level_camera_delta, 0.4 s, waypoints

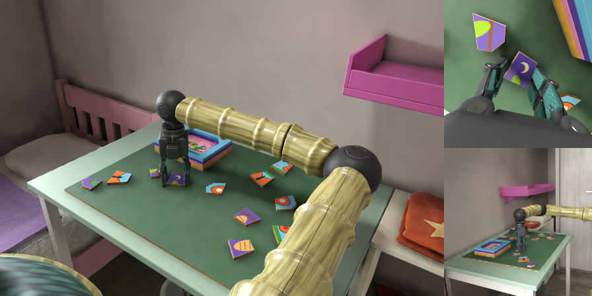R -127 589 871, 0 100 0, 100 0 6, 51. Camera 619, 1 49 87, 100 -2 0

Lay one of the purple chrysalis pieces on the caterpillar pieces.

R505449514500473498496
